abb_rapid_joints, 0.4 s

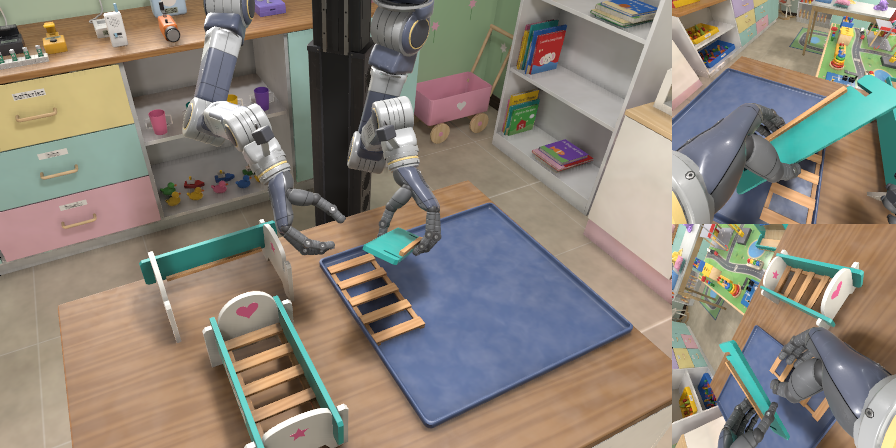R joints -15 56 -36 64 43 -63 95, 553 239 983, -17 91 -37, 80 -9 -59, 34, tips 15 22 124, 21 72 126, 4 72 125, -13 72 122, -27 74 109. L joints -25 17 44 121 -23 -88 67, 473 345 928, 59 -19 -79, -12 -98 14, 56, tips 15 -10 125, 21 -80 125, 4 -81 125, -12 -80 122, -27 -79 109. Torso joints 555. Base. Camera 1225 517 1609, -71 -29 -64, -37 93 -1
T_ROB_R: MoveAbsJ [-14.8,56.0,-35.8,64.1,43.0,-63.1,94.8], vmax, fine, tool0;
T_ROB_R: g_MoveTo 34.3;
T_ROB_R: Set_thumb [15.2,22.3,124.4];
T_ROB_R: Set_index [20.7,71.7,125.8];
T_ROB_R: Set_middle [3.6,71.5,124.9];
T_ROB_R: Set_ring [-12.9,71.5,121.8];
T_ROB_R: Set_little [-27.3,73.7,109.3];
T_ROB_L: MoveAbsJ [-24.7,17.0,43.8,120.6,-23.3,-88.0,67.2], vmax, fine, tool0;
T_ROB_L: g_MoveTo 55.7;
T_ROB_L: Set_thumb [15.0,-9.8,124.9];
T_ROB_L: Set_index [21.2,-80.4,125.1];
T_ROB_L: Set_middle [4.1,-80.5,125.1];
T_ROB_L: Set_ring [-12.2,-80.0,121.7];
T_ROB_L: Set_little [-26.8,-79.3,108.9];
Set_torso [555.2];
Set_base [0.0,0.0,0.0];

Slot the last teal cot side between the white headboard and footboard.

T_ROB_R: MoveAbsJ [-21.8,58.1,-33.9,60.0,36.9,-62.6,112.3], vmax, fine, tool0;
T_ROB_R: Set_thumb [15.2,21.6,124.1];
T_ROB_R: Set_index [20.7,72.0,125.5];
T_ROB_R: Set_middle [3.7,71.6,124.9];
T_ROB_R: Set_ring [-12.8,71.6,121.7];
T_ROB_R: Set_little [-28.0,73.6,109.2];
T_ROB_L: MoveAbsJ [-28.5,18.8,42.2,118.5,-27.6,-87.0,77.5], vmax, fine, tool0;
T_ROB_L: g_MoveTo 40.7;
T_ROB_L: Set_thumb [14.8,-22.7,124.2];
T_ROB_L: Set_index [21.1,-74.5,124.5];
T_ROB_L: Set_middle [4.5,-77.2,124.2];
T_ROB_L: Set_ring [-12.7,-77.2,121.1];
T_ROB_L: Set_little [-27.3,-78.3,109.1];
